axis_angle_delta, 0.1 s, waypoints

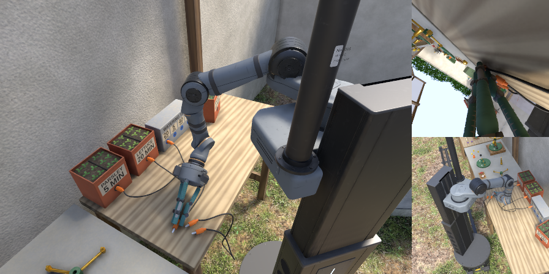R 113 444 822, -70 52 -49, 40 -28 -87, 18. Base. Camera -386 442 1590, 75 -17 -63, -26 -97 -4

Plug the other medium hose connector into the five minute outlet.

position: -0.1 -0.2 1.9; rotation: 0.17 -0.84 0.52 0.4; gripper: 0.7
base: 0.0 0.0 0.0
